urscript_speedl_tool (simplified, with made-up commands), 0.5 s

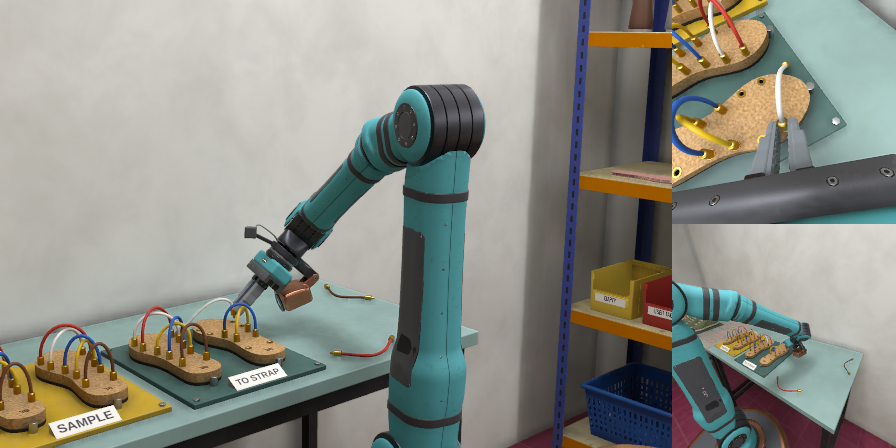R -196 562 1790, -64 73 -24, -39 -4 92, 10. Camera 627, 0 21 98, 100 -1 0

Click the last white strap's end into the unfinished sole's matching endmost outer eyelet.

speedl(in_tool([0.000, 0.000, 0.000, 0.00, 0.00, 0.00]), a=5)
rq_move(254)
